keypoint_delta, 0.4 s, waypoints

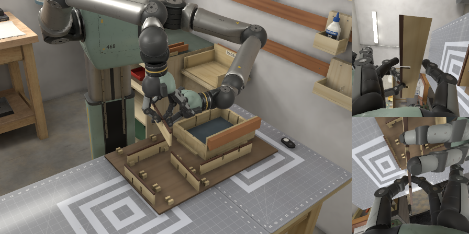R -19 597 932, 10 99 4, 93 -11 36, 0, tips 0 -11 144, 23 88 141, 0 6 146, -23 88 141. L -38 621 1008, -93 1 -37, 2 100 0, 51, tips 0 36 145, 23 -85 142, 0 -33 147, -23 -80 144. Base. Camera 890, 2 54 84, 100 -4 0

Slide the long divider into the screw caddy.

R500500500t500520489i500498501m500469480r500501499 L514500506500512500500488500t500507500i500485490m500494500r500479486 B499500500
